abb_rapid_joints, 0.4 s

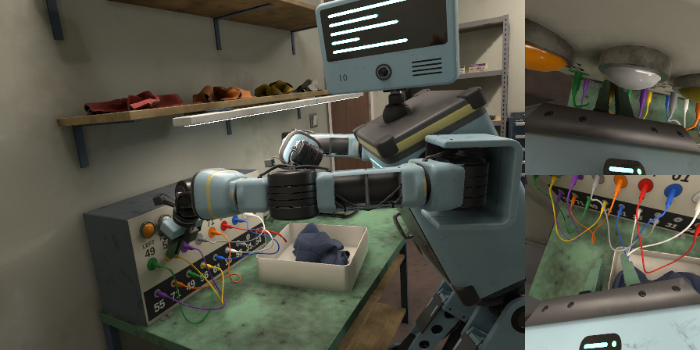R joints 119 24 -88 125 60 -97 99, 463 -51 214, 58 1 -82, 1 -100 0, 30. L joints 119 14 -100 57 90 -53 15, 734 66 171, 47 -27 -84, -50 -87 0, 11. Torso joints 422. Base. Camera 381 1007 560, 9 -98 -20, -99 -7 -10
T_ROB_R: MoveAbsJ [119.1,24.0,-88.1,125.4,60.3,-96.6,98.6], vmax, fine, tool0;
T_ROB_R: g_MoveTo 29.6;
T_ROB_L: MoveAbsJ [118.9,14.3,-99.9,57.0,89.8,-52.6,15.3], vmax, fine, tool0;
T_ROB_L: g_MoveTo 10.6;
Set_torso [421.5];
Set_base [0.0,0.0,0.0];

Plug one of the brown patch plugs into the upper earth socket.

T_ROB_R: MoveAbsJ [119.1,24.1,-88.1,125.3,60.3,-96.5,98.5], vmax, fine, tool0;
T_ROB_L: MoveAbsJ [118.7,14.1,-100.0,56.8,89.7,-52.3,15.2], vmax, fine, tool0;
T_ROB_L: g_MoveTo 26.6;
Set_base [-0.3,0.1,0.0];
